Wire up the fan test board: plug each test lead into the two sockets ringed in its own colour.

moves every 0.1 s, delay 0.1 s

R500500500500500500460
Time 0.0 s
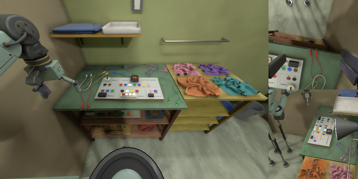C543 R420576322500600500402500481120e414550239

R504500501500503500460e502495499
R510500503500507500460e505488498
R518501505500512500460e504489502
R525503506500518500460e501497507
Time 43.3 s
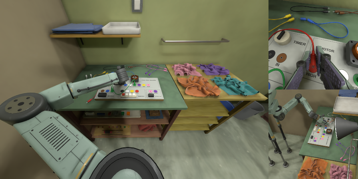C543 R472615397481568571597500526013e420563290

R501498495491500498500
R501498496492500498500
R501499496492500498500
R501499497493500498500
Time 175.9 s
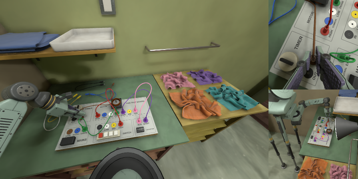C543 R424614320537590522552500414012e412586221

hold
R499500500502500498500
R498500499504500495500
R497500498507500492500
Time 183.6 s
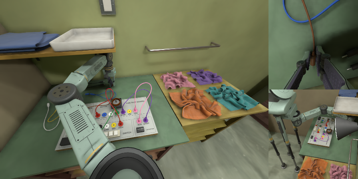C543 R454626398501600500401501514013e434571310

R499493498498496501500
R498489496496492501500
R497489495494486500500
R494493493492481500500
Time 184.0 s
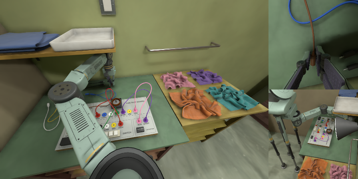C543 R453622397500600495400501503013e436569312

R492495491490474499500
R491496490490470498500
R488495488489467497500
R486495487489466495500
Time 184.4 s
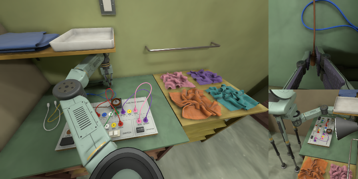C543 R450620394506598484405501468013e438568314

R483494487489465494500
R481494486490466493500
R479494485491466491500
R477493483492466489500
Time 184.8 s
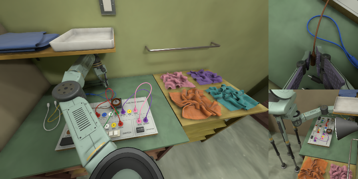C543 R443618388526594477433500426013e437570313

R475491480492467487500
R473489477493467485500
R473486473495468483500
R472484469497469481500
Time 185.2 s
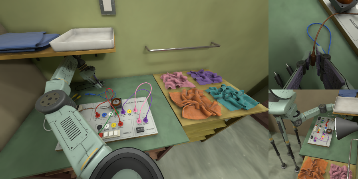C543 R432614379553584487475501403013e427573303

R470480462498471480500
R468477455500473480500
R472475451502478483500
R475474446502481485500e481512426
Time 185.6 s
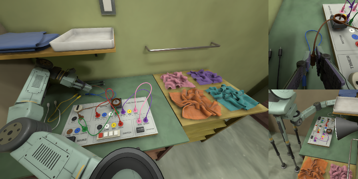C543 R420605363574566512516501401013e413580278

R482477443502487489500e489507430
R486481440502492492500
R492486438502496495500
R497490437501498497500
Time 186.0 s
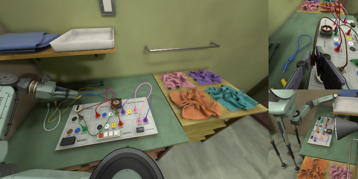C543 R413596336579554529534501406013e408586242

R503497435500499499500
R509505437499500501500e513508442
R513518444498501503500
R514527450498502504500
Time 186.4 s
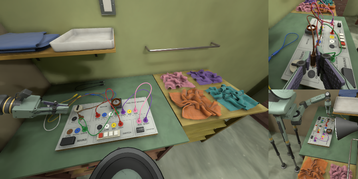C543 R415596313578554531537500407013e411589223

R511533465
R506534480
R503529491
R501522497
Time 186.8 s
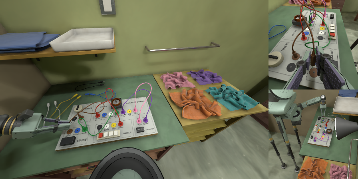C543 R419609300577557529536500407013e418597209

R500511499
R500504500
hold
hold
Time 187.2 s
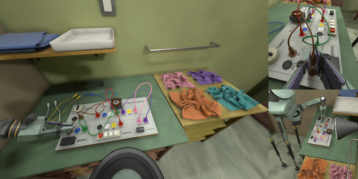C543 R419613299577557529535500406013e419600208

R499503500
R498505500
R498506500
R499505500
